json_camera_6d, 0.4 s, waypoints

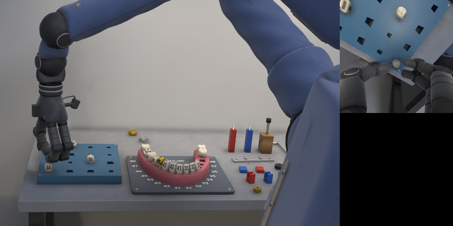R -321 119 1417, -7 95 30, 61 28 -74, 23, tips 0 -23 158, 15 22 160, -15 22 161. Base. Camera 1420, 7 -95 -30
{"arm": {"position": [-0.321, 0.119, 1.417], "rotation": [0.788, -0.129, 0.602, 0.612, 0.279, -0.740], "gripper": 0.023, "thumb": [0.000, -0.023, 0.158], "index": [0.015, 0.022, 0.160], "middle": [-0.015, 0.022, 0.161]}, "base": [0.000, 0.000, 0.000]}

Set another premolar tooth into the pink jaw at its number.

{"arm": {"position": [-0.319, 0.151, 1.429], "rotation": [0.788, -0.126, 0.603, 0.611, 0.283, -0.739], "gripper": 0.022, "thumb": [0.000, -0.023, 0.158], "index": [0.015, 0.022, 0.160], "middle": [-0.015, 0.022, 0.161]}, "base": [0.000, 0.000, 0.000]}
